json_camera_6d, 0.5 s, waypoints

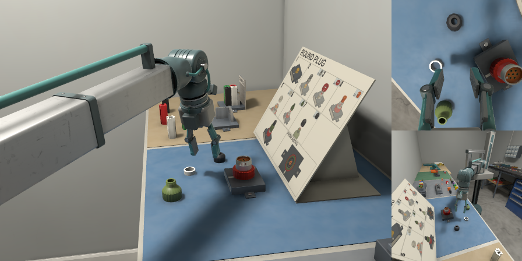R 22 47 957, 18 82 54, 91 7 -40, 46. Camera 1348, -6 -93 -36
{"arm": {"position": [0.022, 0.047, 0.957], "rotation": [0.368, -0.564, 0.739, 0.913, 0.068, -0.403], "gripper": 0.046}}

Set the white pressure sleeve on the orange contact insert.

{"arm": {"position": [-0.019, 0.072, 0.989], "rotation": [0.406, -0.672, 0.620, 0.885, 0.120, -0.450], "gripper": 0.046}}
